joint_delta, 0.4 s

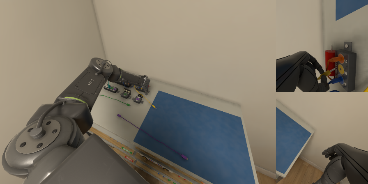R joints 118 113 -93 133 85 -78 20, 344 -420 309, 0 0 -100, 100 1 0, 81, tips 13 -10 103, 18 89 104, 3 90 105, -11 90 102, -24 88 86. L joints 83 42 -122 71 25 -49 51, 651 409 64, 13 69 -71, -98 18 0, 0, tips 15 -29 91, 16 -45 92, 6 -38 53, -8 -36 47, -18 -35 43. Torso joints 801. Base. Head 37 46. Camera 118 47 623, 56 42 -72, 60 -80 0

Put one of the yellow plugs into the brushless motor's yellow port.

Rt500500500i500500500r500500500 L485498502489488507511501t501490496i503513490m500500500r500500500l500500500 B500500500
